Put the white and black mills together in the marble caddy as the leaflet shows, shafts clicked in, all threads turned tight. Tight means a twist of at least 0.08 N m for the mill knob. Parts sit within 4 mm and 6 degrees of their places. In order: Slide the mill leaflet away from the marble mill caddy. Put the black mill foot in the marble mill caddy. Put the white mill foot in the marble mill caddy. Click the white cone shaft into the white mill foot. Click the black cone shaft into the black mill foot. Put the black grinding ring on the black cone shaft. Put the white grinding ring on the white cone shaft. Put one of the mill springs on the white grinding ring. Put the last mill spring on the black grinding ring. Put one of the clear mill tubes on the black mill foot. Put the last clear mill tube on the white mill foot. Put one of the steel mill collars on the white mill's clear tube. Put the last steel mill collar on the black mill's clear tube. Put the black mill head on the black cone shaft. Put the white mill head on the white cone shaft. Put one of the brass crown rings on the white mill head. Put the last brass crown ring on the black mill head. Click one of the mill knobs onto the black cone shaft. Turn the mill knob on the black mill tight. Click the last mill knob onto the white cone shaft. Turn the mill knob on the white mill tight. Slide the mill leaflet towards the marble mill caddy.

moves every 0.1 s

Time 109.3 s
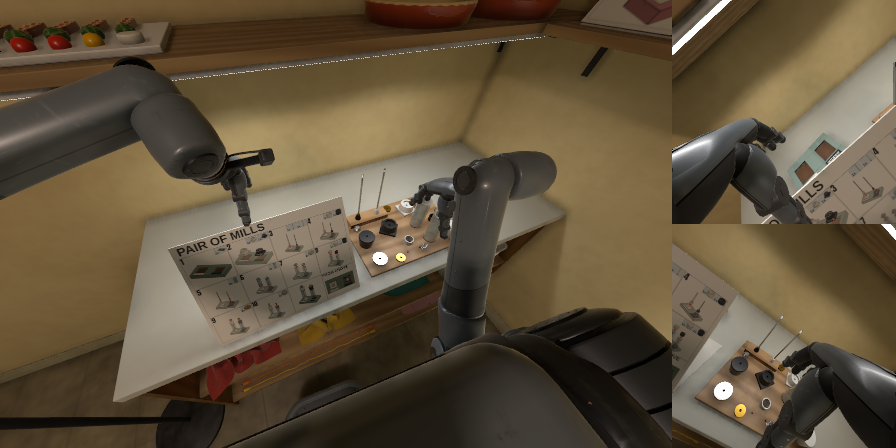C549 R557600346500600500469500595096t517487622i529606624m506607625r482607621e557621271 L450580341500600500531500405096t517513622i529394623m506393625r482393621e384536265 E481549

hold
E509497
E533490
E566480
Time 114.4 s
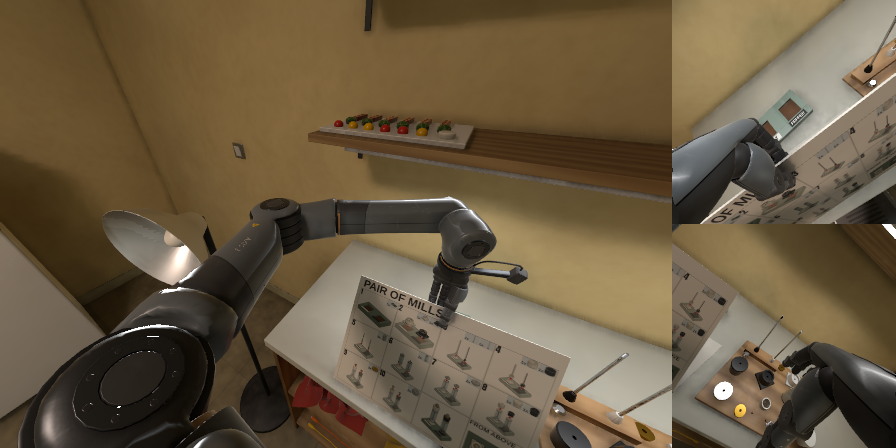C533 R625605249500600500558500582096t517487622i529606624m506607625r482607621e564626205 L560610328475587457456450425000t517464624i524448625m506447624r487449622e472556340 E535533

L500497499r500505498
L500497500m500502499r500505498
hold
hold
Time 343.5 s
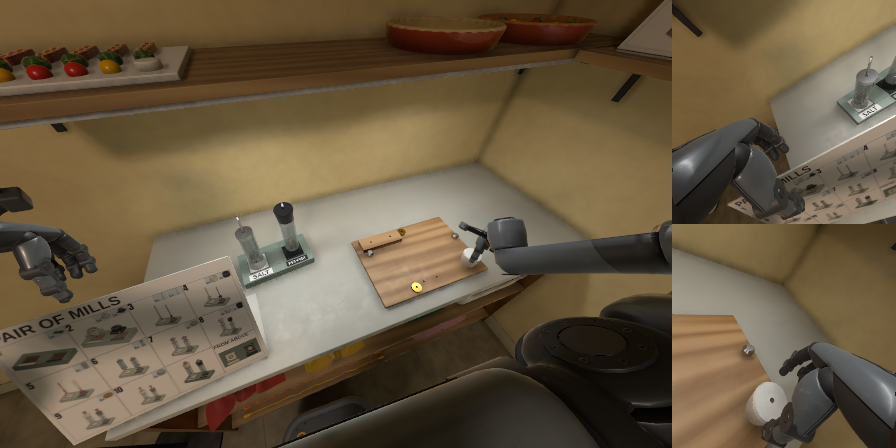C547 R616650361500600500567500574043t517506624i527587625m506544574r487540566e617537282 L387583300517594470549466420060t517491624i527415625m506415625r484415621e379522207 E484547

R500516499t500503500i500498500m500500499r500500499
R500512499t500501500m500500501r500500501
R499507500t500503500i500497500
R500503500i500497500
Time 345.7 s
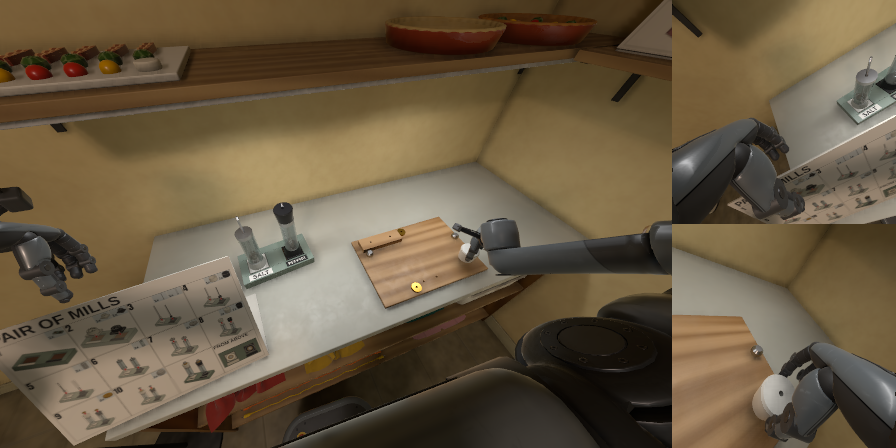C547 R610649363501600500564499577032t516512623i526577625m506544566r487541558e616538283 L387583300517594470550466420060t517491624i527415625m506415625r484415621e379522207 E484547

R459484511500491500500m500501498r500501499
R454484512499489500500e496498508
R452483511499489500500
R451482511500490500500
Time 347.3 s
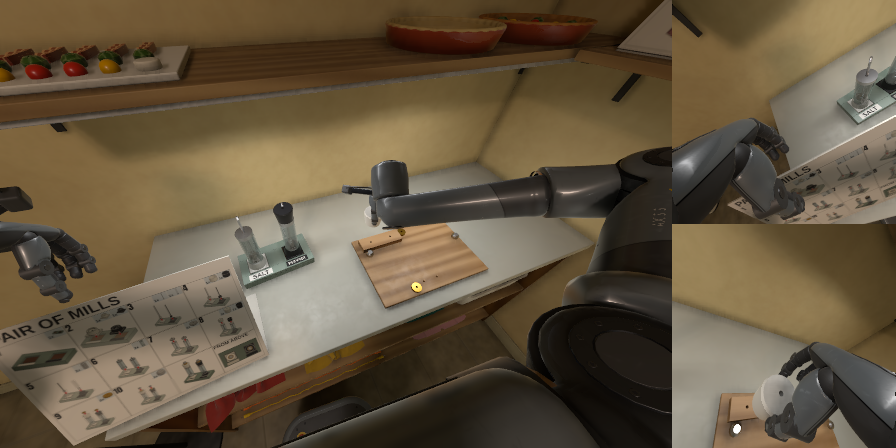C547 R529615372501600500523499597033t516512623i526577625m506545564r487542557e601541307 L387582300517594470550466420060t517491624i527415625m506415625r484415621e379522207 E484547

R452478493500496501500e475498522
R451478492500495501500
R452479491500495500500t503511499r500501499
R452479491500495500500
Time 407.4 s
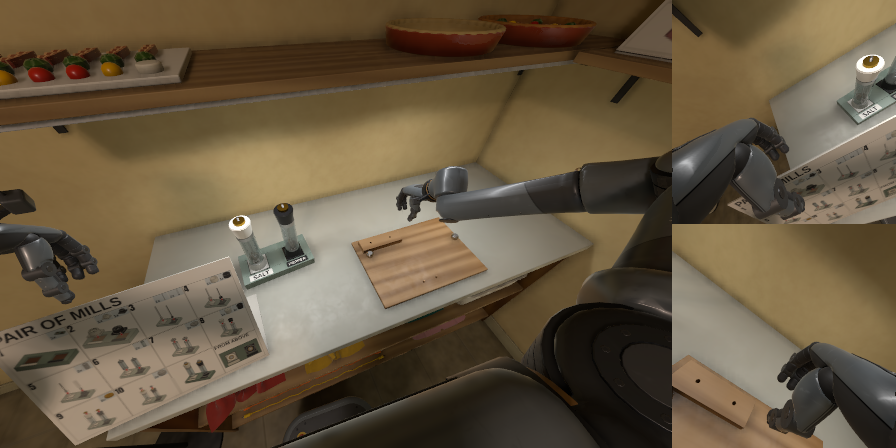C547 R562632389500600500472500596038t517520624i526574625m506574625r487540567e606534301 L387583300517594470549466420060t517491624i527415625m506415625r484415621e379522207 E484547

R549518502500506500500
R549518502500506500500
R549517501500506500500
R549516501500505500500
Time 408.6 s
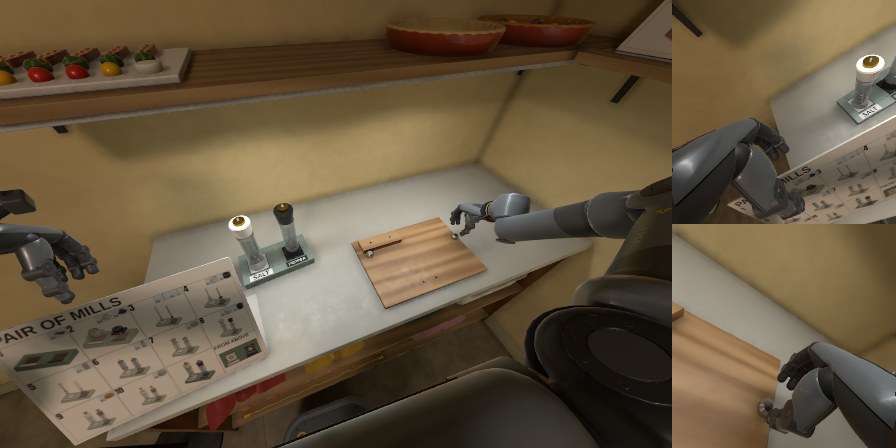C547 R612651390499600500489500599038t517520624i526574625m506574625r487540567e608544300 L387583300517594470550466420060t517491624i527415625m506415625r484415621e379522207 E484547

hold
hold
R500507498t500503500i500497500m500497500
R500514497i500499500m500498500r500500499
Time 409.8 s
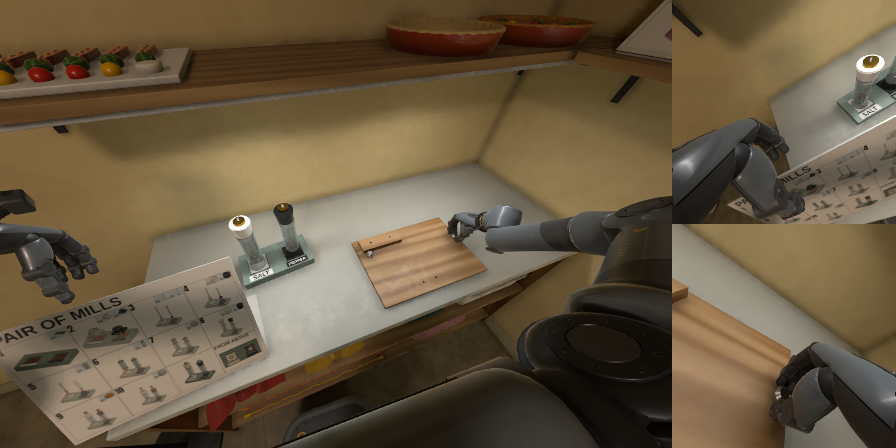C547 R612662389499600500489500599022t517528623i525567624m506565624r487540567e608554299 L387583300517594470549466420060t517491624i527415625m506415625r484415621e379522207 E484547

Rt500503500i500496500m500495500
Rt500499500i500501500m500498500
Rt500504499i500499500r500500499
Rt501509498i500497499m500498498r500500497
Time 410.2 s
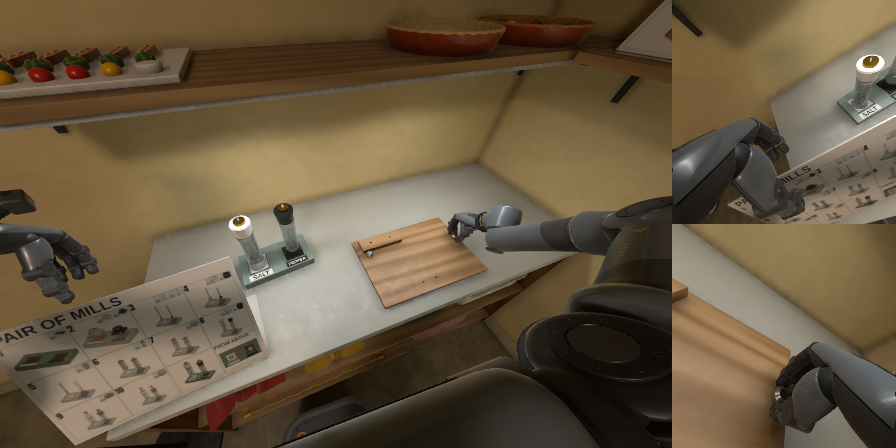C547 R612662389499600500489500599020t517528624i525566625m506563625r487540567e608554299 L387583300517594470550466420060t517491624i527415625m506415625r484415621e379522207 E484547

hold
Rt500506499m500498499r500500497
Rt500506498i500496499m500497499r500500497
Rr500500497
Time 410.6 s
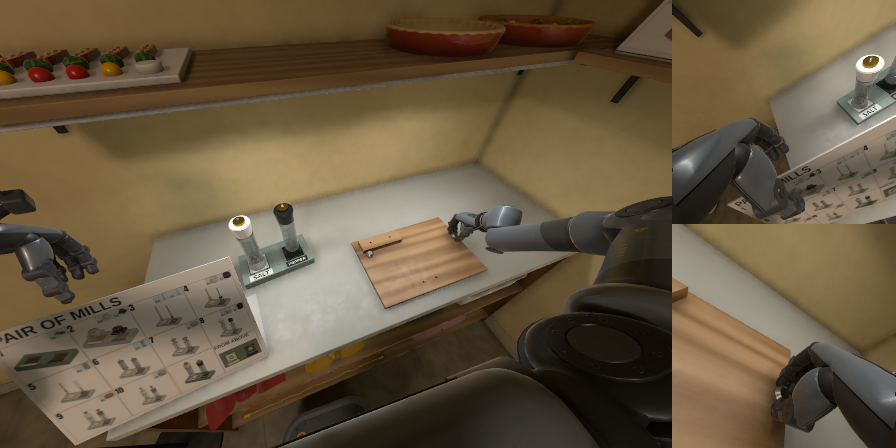C547 R612662389499600500489500599018t517530623i525565624m506563624r487540562e608554299 L387583300517594470550466420060t517491624i527415625m506415625r484415621e379522207 E484547

Rt501507498i500495499m500495499r500500497
Rr500500497
Rt501508499
Rt501508498r500501498
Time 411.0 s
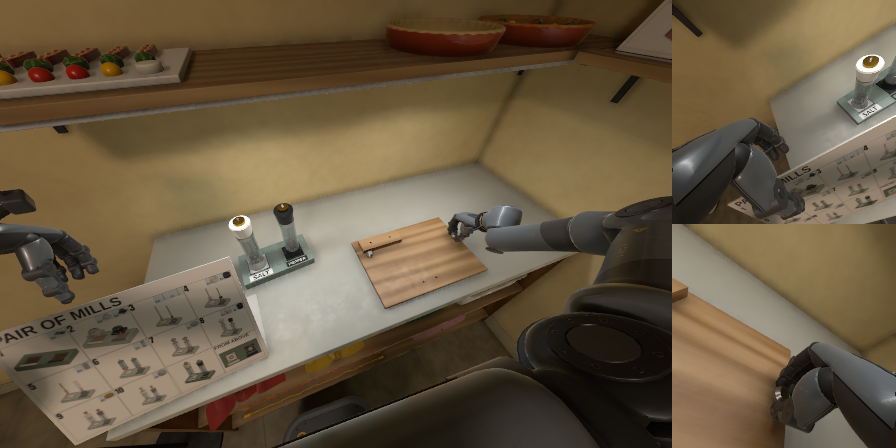C547 R612662389499600500489500599018t517529623i525565624m506562625r487541559e608554299 L387583300517594470550466420060t517491624i527415625m506415625r484415621e379522207 E484547

Rt501509498r500501498
R499498500m500496498
R498493500i500495499r500501499
R494487500t501509498
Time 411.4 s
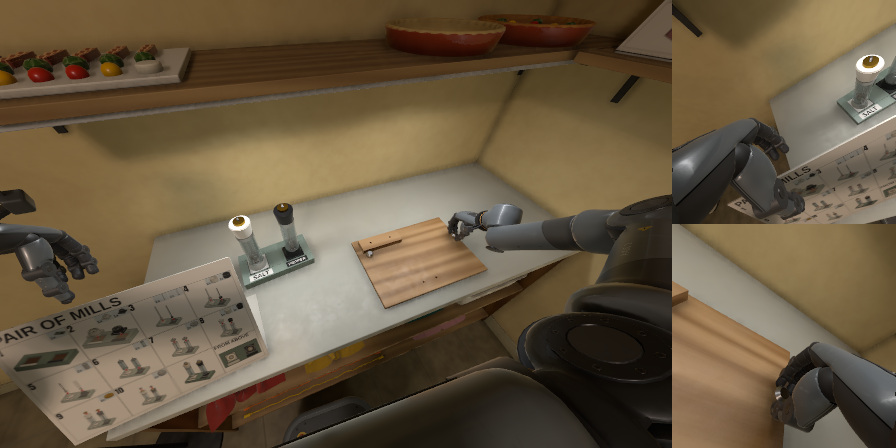C547 R612660389500600500489500599017t517530623i525565625m506562624r487542557e608553299 L387583300517594470550466420060t517491624i527415625m506415625r484415621e379522207 E484547

R483483499500497499500r500501499
R470482500500495499500
R460483500500494500500t501510497m500495498
R453483500500492500500i500494498
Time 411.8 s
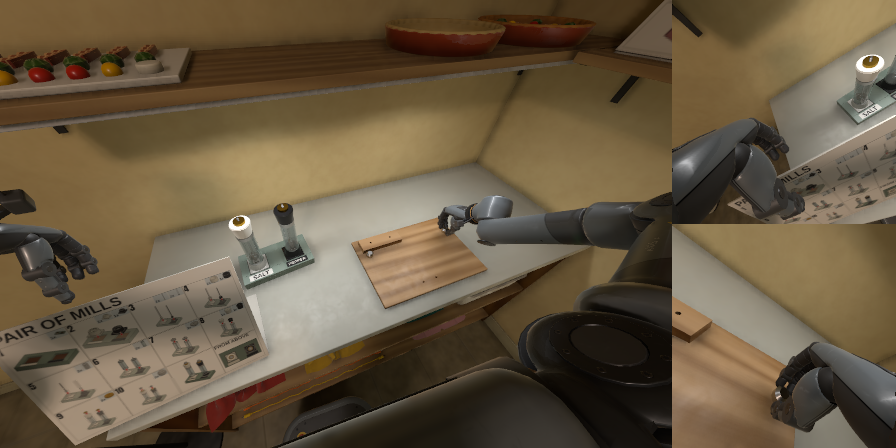C547 R597652389500600500481500598017t517530623i525565625m506562624r486543556e610548297 L387583300517594470550466420060t517491624i527415625m506415625r484415621e379522207 E484547

R450482500500492500500e496486505
R450483499499493500500e495486506
R450482498499493501500e496488504
R450482497500492501500e496490504
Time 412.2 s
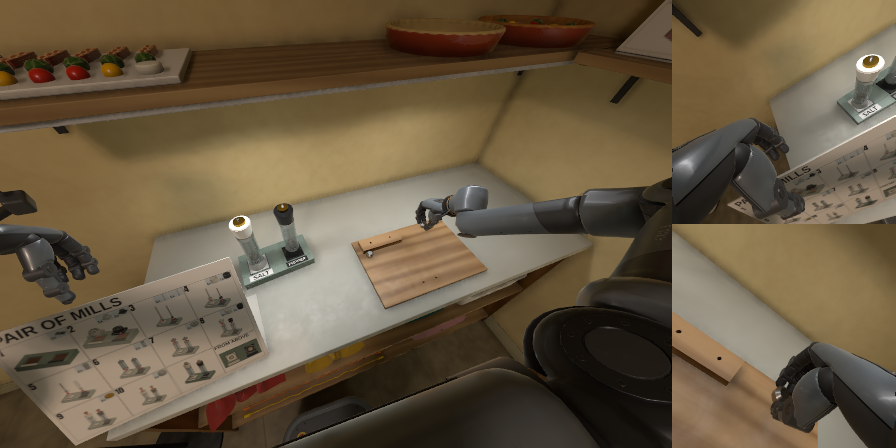C547 R576644388500600500470500595017t517530623i525564624m506562624r486543556e608543299 L388584300517594470549465420060t517491624i527415625m506415625r484415621e379522207 E484547

R451482497500493500500
R450482497500494500500
R451482497499494501500
R452481496499494501500
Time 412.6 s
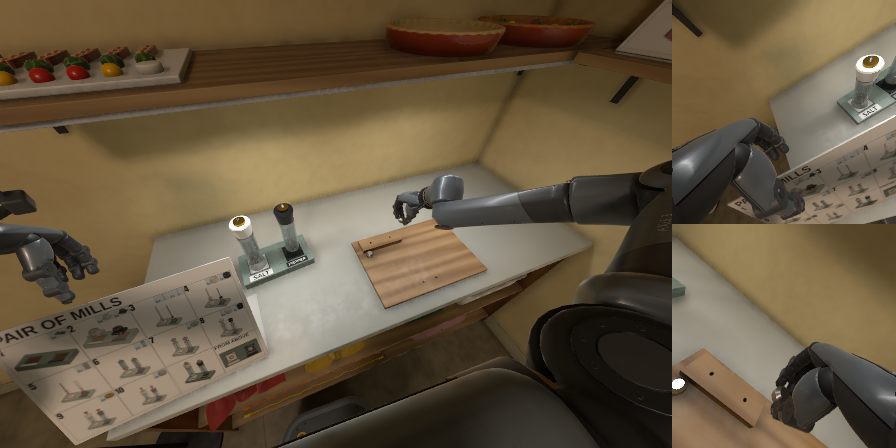C547 R554636387500600500461500592017t517530623i525564624m506562624r486543556e606540302 L387584300517594470550466420060t517491624i527415625m506415625r484415621e379522207 E484547

R451480495500494500500
R452480495500494500500
R451479495500493501500
R451480495500493501500e485492514
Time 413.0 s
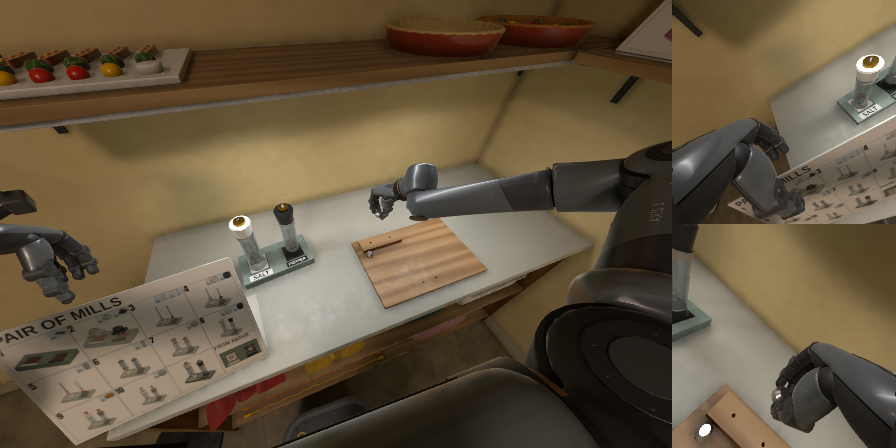C547 R535629385499600500453500588017t517530623i525564624m506562624r486543556e602538306 L387584300517594470550466420060t517491624i527415625m506415625r484415621e379522207 E484547

R452480495500494500500
R452480495500494500500
R452479494500494500500
R452479494500494500500
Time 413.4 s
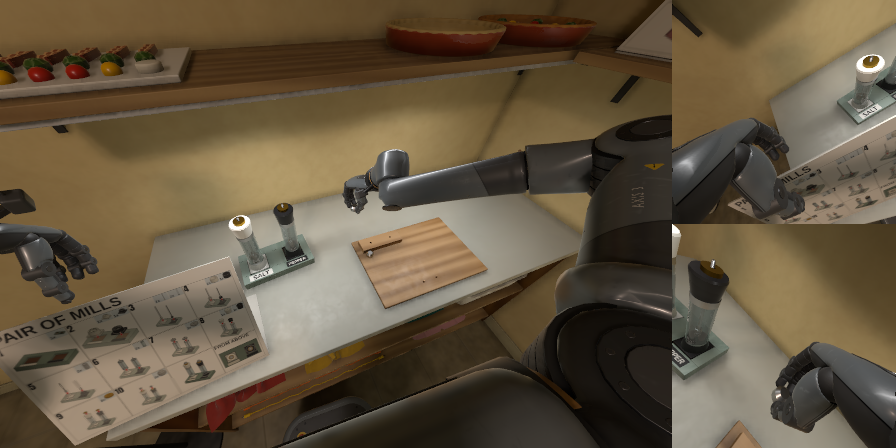C547 R514620383500600500445500584017t517530623i525564624m506562624r486543556e594535313 L387583300517594470550466420060t517491624i527415625m506415625r484415621e379522207 E484547

R451479494500493500500
R452479494500493500500e474493516
R452478494500494500500e472491515
R452478494501494500500e471492514
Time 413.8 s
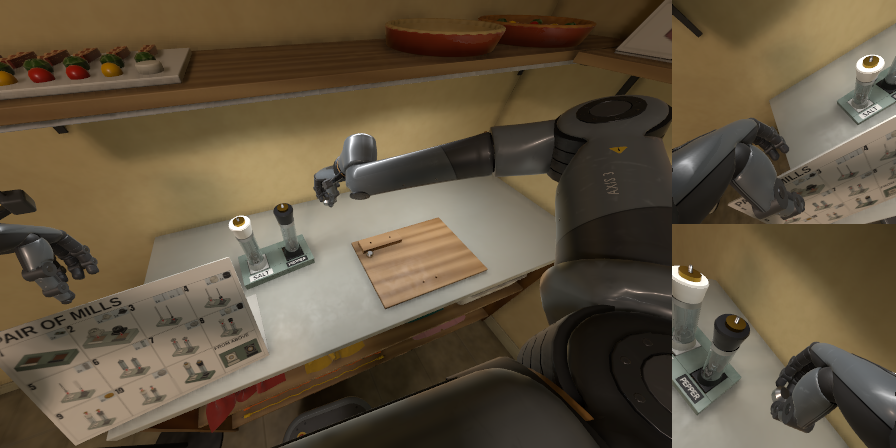C547 R490609380500600500436500577017t517530623i525564624m506562624r486543556e583532320 L387584300517594470550466420060t517491624i527415625m506415625r484415621e379522207 E484547

R452478493501494500500e471492512
R454478493500494500500
R458481492500494500500
R464484492500495500500
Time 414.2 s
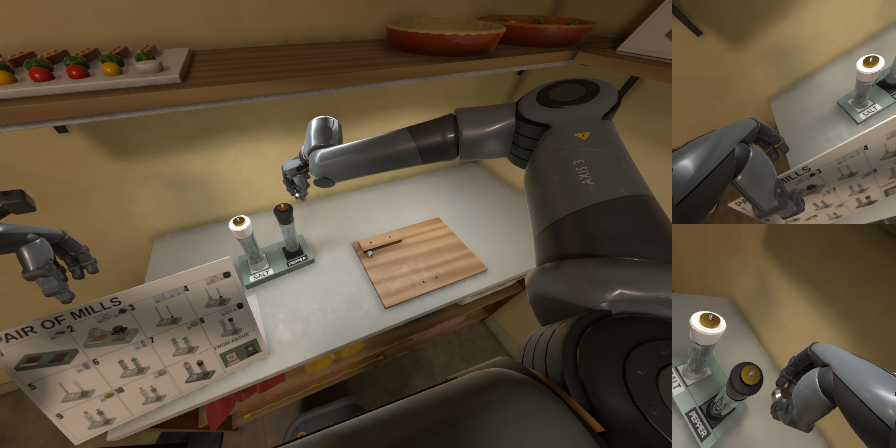C547 R471601377501600500429501571017t517530623i525564624m506562624r486543556e570529325 L388584300517594470549466420060t517491624i527415625m506415625r484415621e379522207 E484547

R474489493
R483494494500499501500
R493498496
R499499499
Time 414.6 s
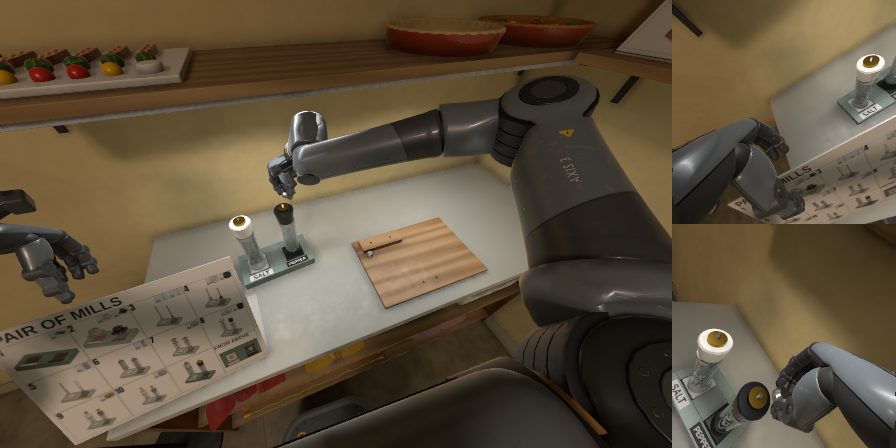C547 R464598375500600500428500570017t517530623i525564624m506562624r486543556e565529326 L388584300517594470549466420060t517491624i527415625m506415625r484415621e379522207 E484547

hold
hold
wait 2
R499501498
R498502496
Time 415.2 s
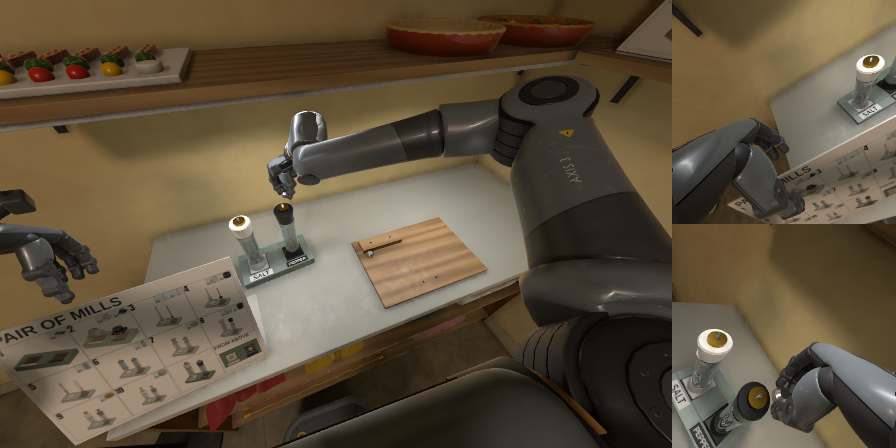C547 R464599375500600500428500570017t517530623i525564624m506562624r486543556e564529326 L387583300517594470549466420060t517491624i527415625m506415625r484415621e379522207 E484547

R497502495
R497502496
R496502496e497498500
R497502496
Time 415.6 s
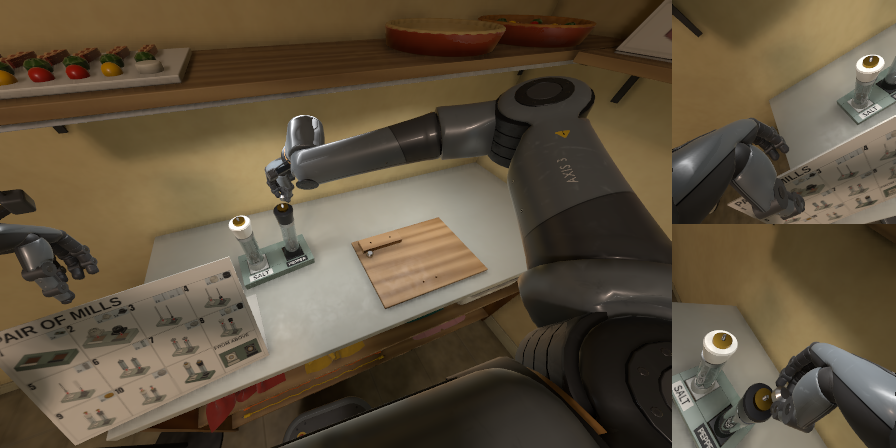C547 R463599373500600500428500570017t517530623i525564624m506562624r486543556e563529326 L387583300517594470550466420060t517491624i527415625m506415625r484415621e379522207 E484547

R497502496
R497502496
R498502496
R499502498
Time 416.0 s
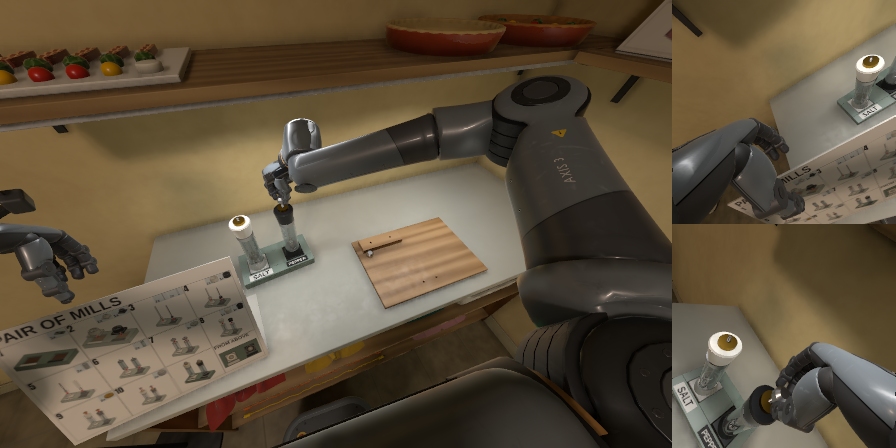C547 R461600371500600500428500570017t517530623i525564624m506562624r486543556e563529326 L387583300517594470549466420060t517491624i527415625m506415625r484415621e379522207 E484547

R500503499
R500503500
R500503500500500501500
R500504500
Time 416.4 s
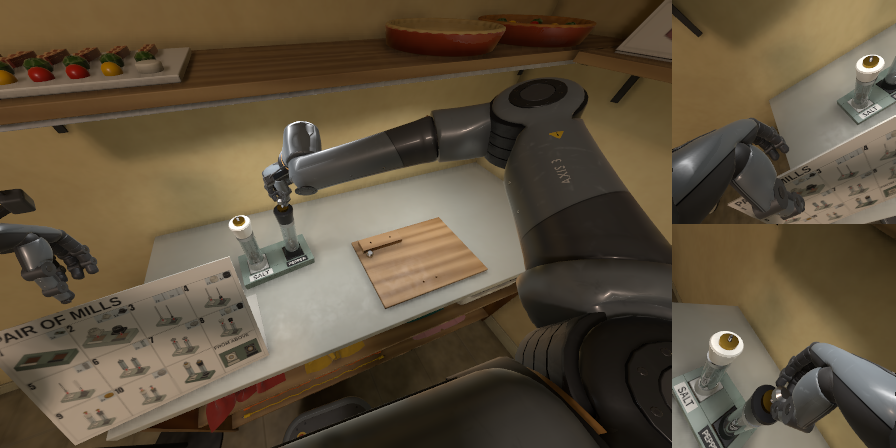C547 R461601371499600500428500570017t517530623i525564624m506562624r486543556e563530327 L387583300517594470550466420060t517491624i527415625m506415625r484415621e379522207 E484547

R500500500500500500500
R500499500
hold
hold
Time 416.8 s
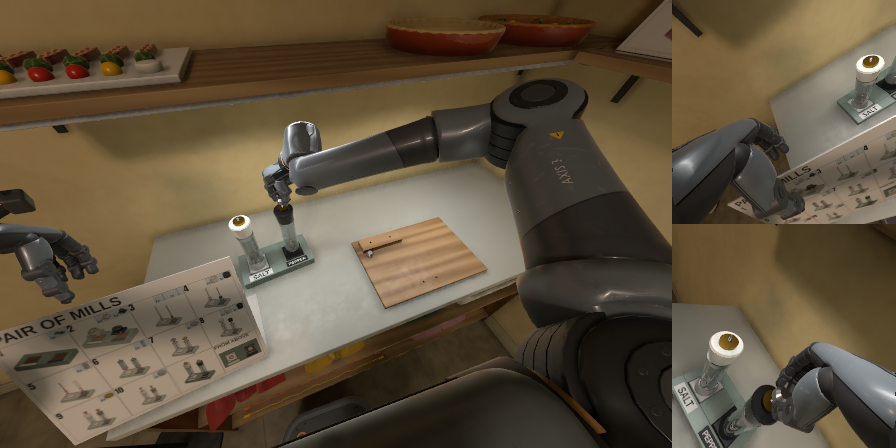C547 R461601371499600500428500570017t517530623i525564624m506562624r486543556e563530326 L387583300517594470549466420060t517491624i527415625m506415625r484415621e379522207 E484547

hold
hold
R500497500
R500494500
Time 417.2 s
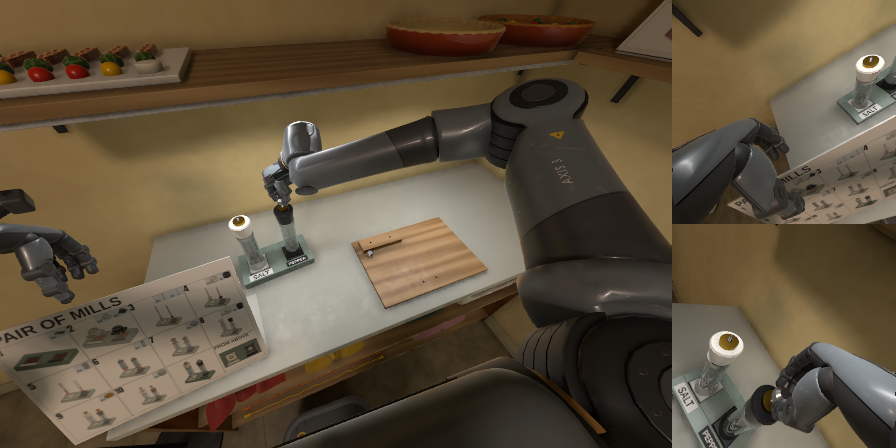C547 R461601371499600500428500570017t517530623i525564624m506562624r486543556e563530326 L387583300517594470550466420060t517491624i527415625m506415625r484415621e379522207 E484547

R500494500
hold
hold
hold
R500501500
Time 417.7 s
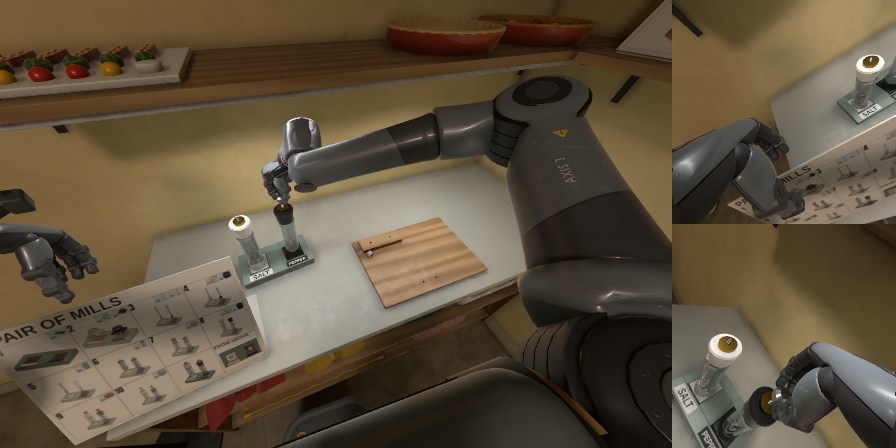C547 R461599371499600500428500570017t517530623i525564624m506562624r486543556e563529326 L387583300517594470549466420060t517491624i527415625m506415625r484415621e379522207 E484547

R499502499
R499502499
R500502499
R500503500
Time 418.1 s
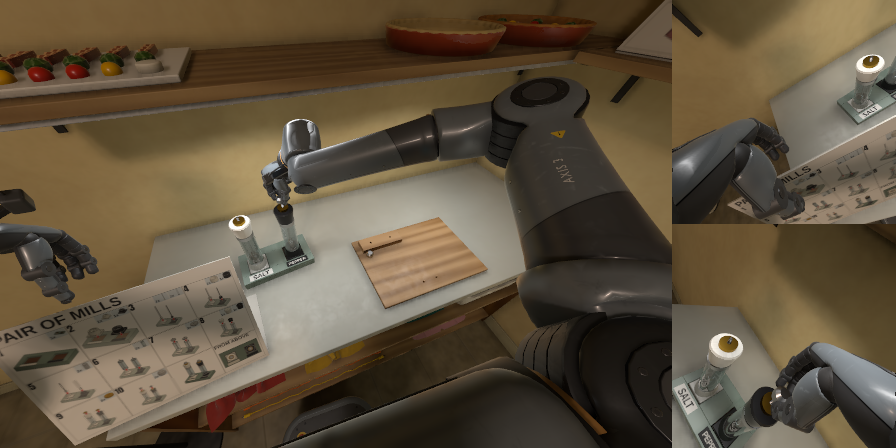C547 R461600371499600500428500570017t517530623i525564624m506562624r486543556e563530326 L387583300517594470549466420060t517491624i527415625m506415625r484415621e379522207 E484547

R500503500
R500503500
R500503500
R500503500
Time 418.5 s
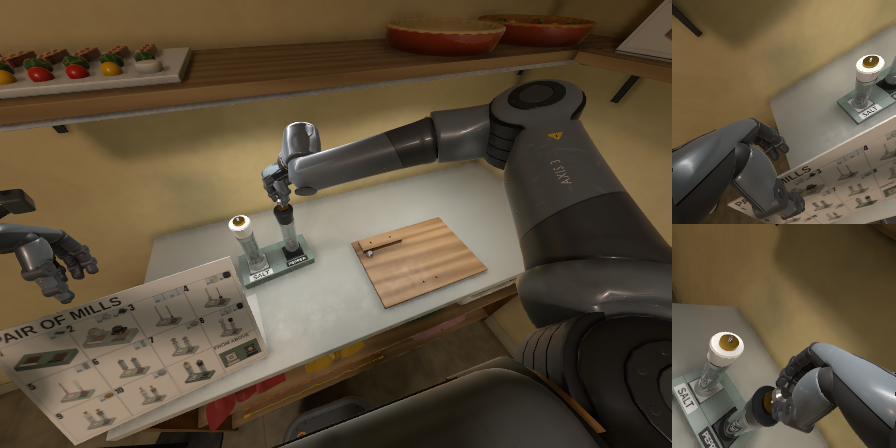C547 R461601371499600500428499570017t517530623i525564624m506562624r486543556e562530327 L387583300517594470550466420060t517491624i527415625m506415625r484415621e379522207 E484547

R500500500
hold
R500500500
hold
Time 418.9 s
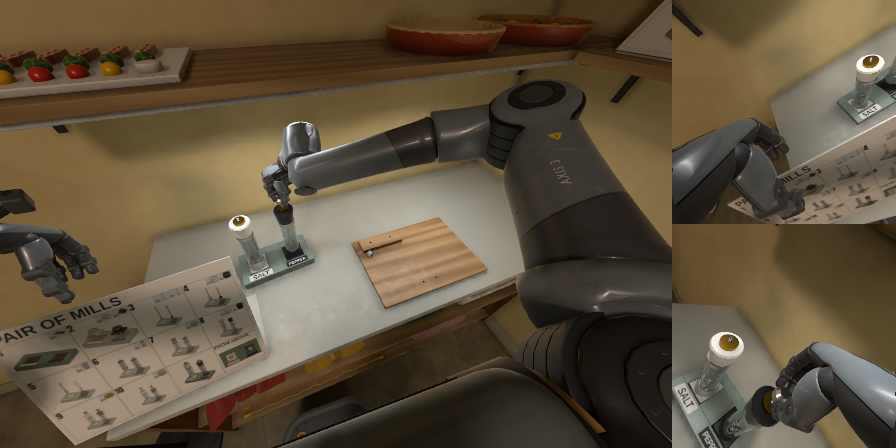C547 R461601371499600500428500570017t517530623i525564624m506562624r486543556e563530327 L387583300517594470549466420060t517491624i527415625m506415625r484415621e379522207 E484547

hold
hold
R500496500
R500493500
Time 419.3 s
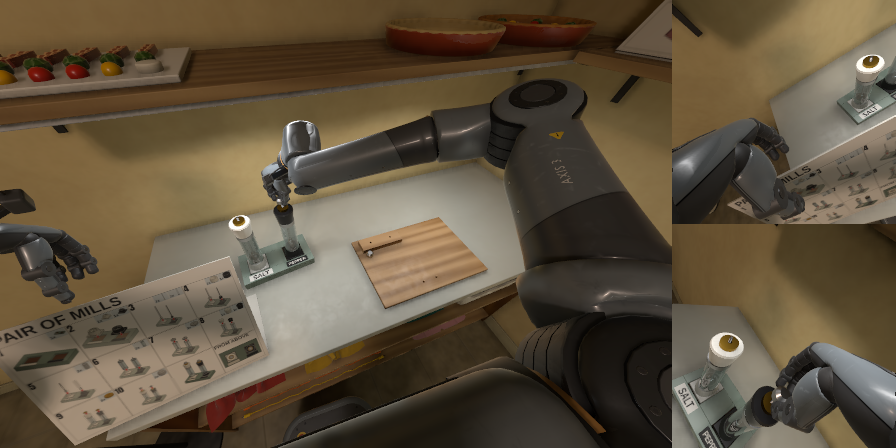C547 R461600371499600500428500570017t517530623i525564624m506562624r486543556e563530327 L387583300517594470549466420060t517491624i527415625m506415625r484415621e379522207 E484547

hold
hold
hold
R501499500
R502500500
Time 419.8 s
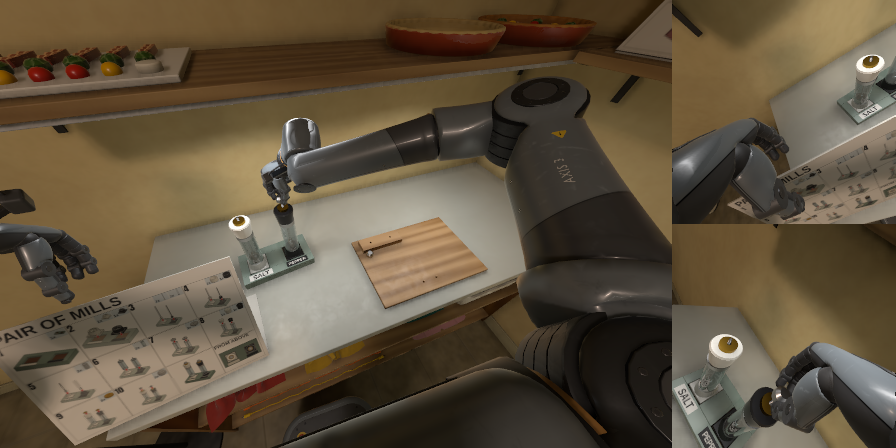C547 R461600371499600500428500570017t517530623i525564624m506562624r486543556e563529326 L387583300517594470549466420060t517491624i527415625m506415625r484415621e379522207 E484547

R503500500
R503501500
R502502500t502510498
R500503499
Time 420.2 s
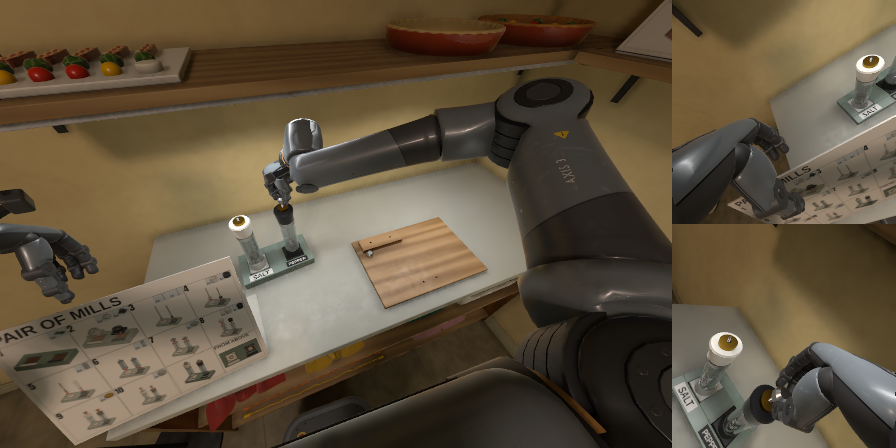C547 R462600371499600500428500570017t517530623i525564624m506562624r486543556e564530326 L387583300517594470549466420060t517491624i527415625m506415625r484415621e379522207 E484547

R500503500
R500503500
R500503500
R500502500
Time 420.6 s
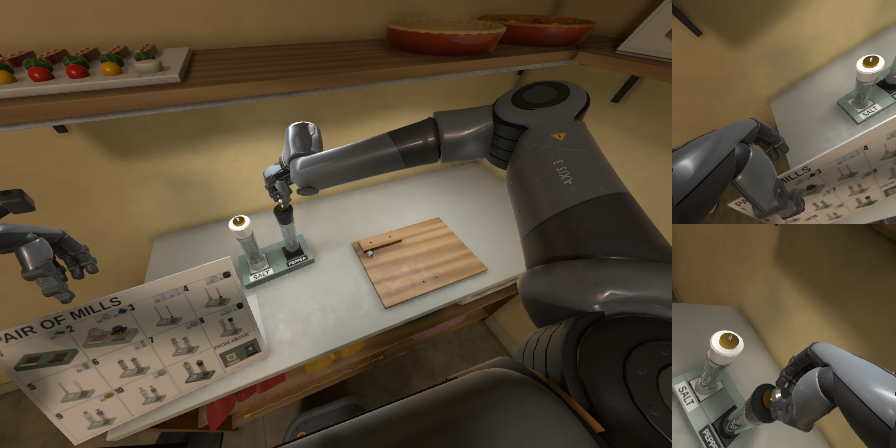C547 R462601371499600500428499570017t517530623i525564624m506562624r486543556e564531326 L387583300517594470549466420060t517491624i527415625m506415625r484415621e379522207 E484547

R500500500
hold
R500500500
hold
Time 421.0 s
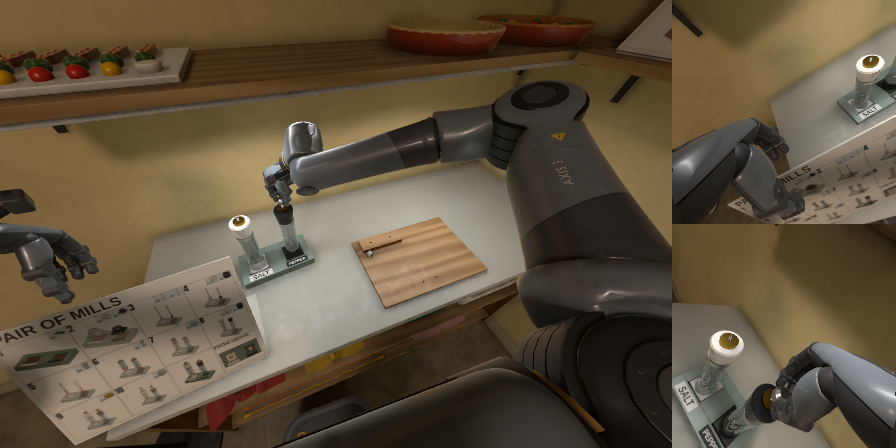C547 R462601371499600500428500570017t517530623i525564624m506562624r486543556e564530326 L387583300517594470549466420060t517491624i527415625m506415625r484415621e379522207 E484547

hold
hold
R500496500
R500492500
R500493500
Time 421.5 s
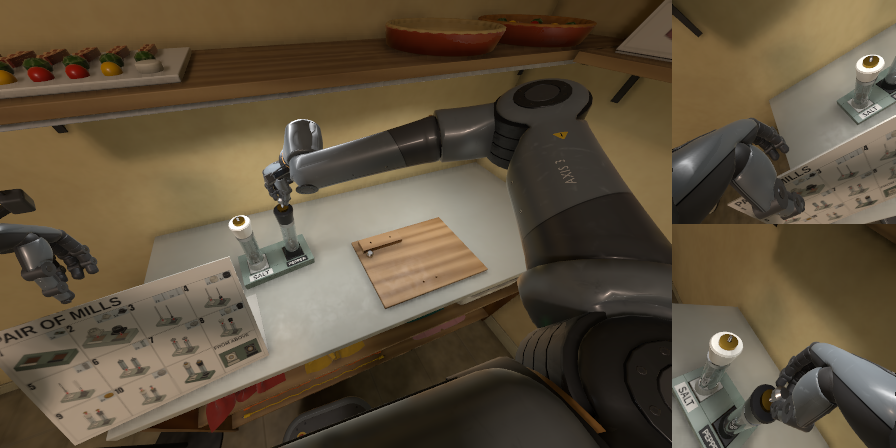C547 R462600371499600500428500570017t517530623i525564624m506562624r486543556e564530326 L387583300517594470549466420060t517491624i527415625m506415625r484415621e379522207 E484547

hold
hold
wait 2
R499501499
R498502499
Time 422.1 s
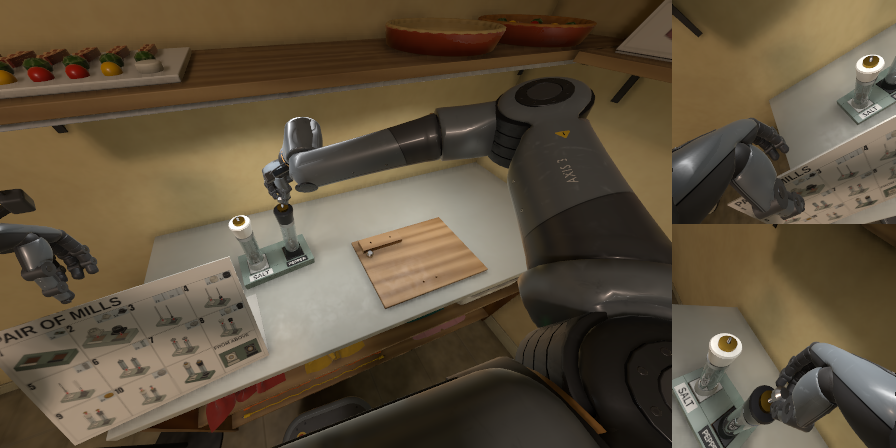C547 R461599370499600500428500570017t517530623i525564624m506562624r486543556e564530326 L387583300517594470549466420060t517491624i527415625m506415625r484415621e379522207 E484547

R499502500
R500502500
R501503500
R501503500
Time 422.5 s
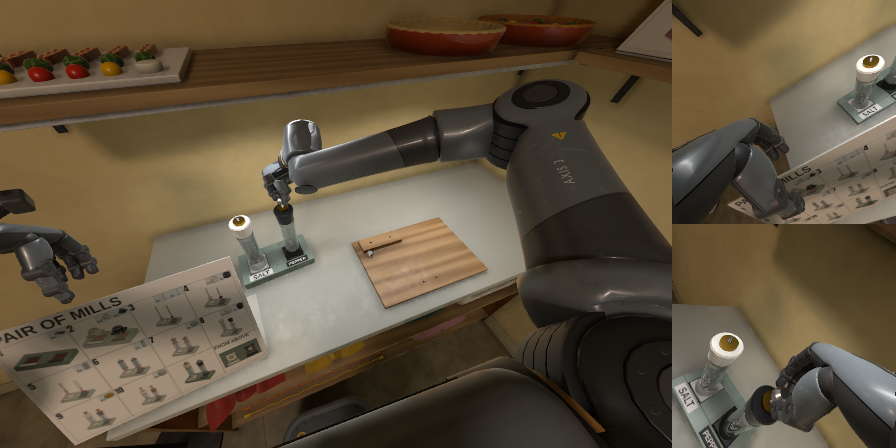C547 R461600370499600500428500570017t517530623i525564624m506562624r486543556e563530326 L388583300517594470549466420060t517491624i527415625m506415625r484415621e379522207 E484547

R500503500
R500503500
hold
R500501499t500511497i500495499
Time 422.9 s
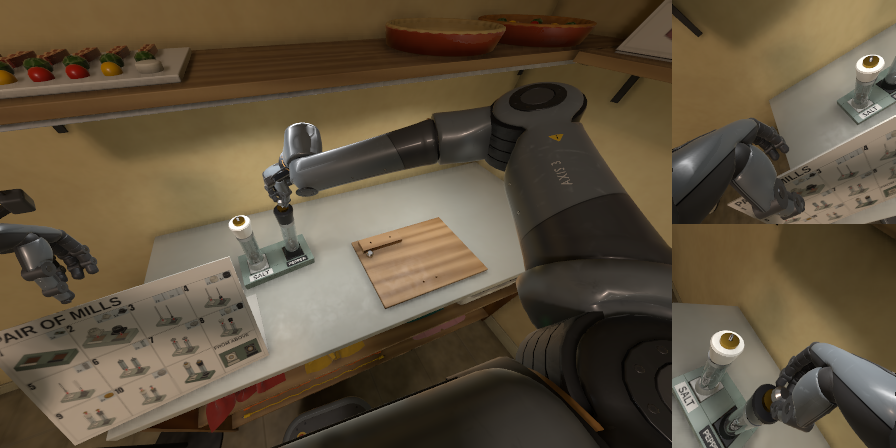C547 R461602371499600500428500570017t517530623i525564624m506562624r486543556e563531327 L387583300517594470549466420060t517491624i527415625m506415625r484415621e379522207 E484547

R500502499
R500504500
R500504500
hold
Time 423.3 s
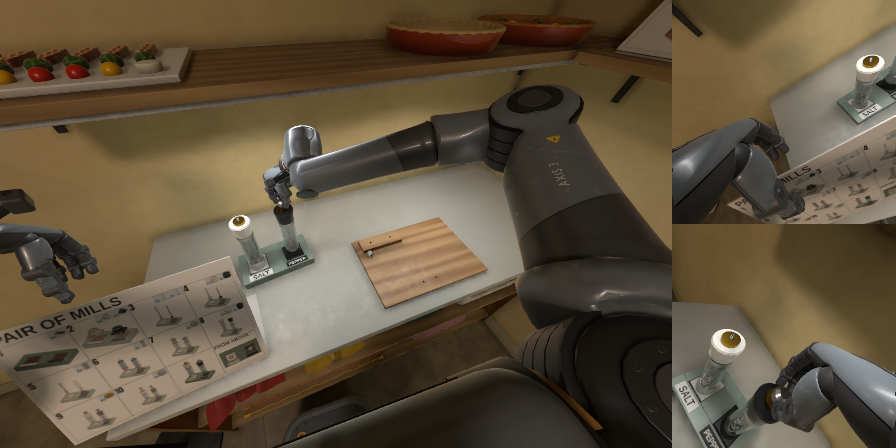C547 R461603370499600500428500570017t517530623i525565624m506562624r486543556e563532327 L387583300517594470550466420060t517491624i527415625m506415625r484415621e379522207 E484547

R500501500
hold
hold
R500500500
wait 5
R500500500500522500500
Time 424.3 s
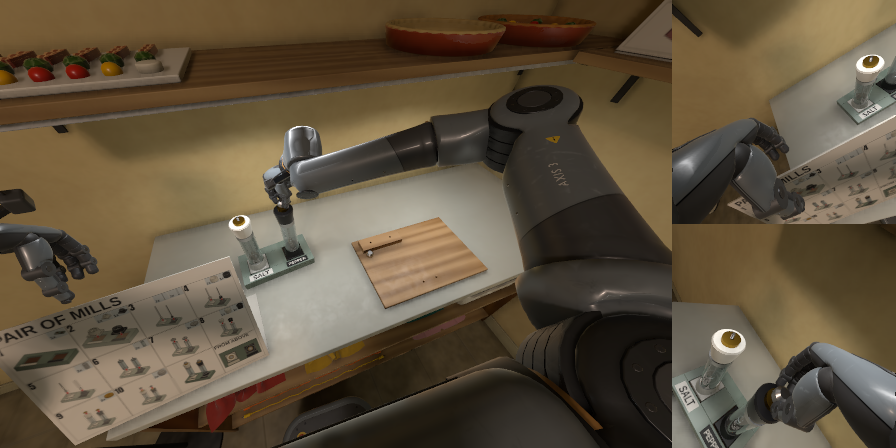C547 R461603370499600500428499570017t517530623i525565624m506562624r486543556e563532327 L387583300517594470549466420060t517491624i527415625m506415625r484415621e379522207 E484547

R500501499500543500500
R499501499500550500500e469504505
R498500500500551500500
R498500500500552500500e456501501
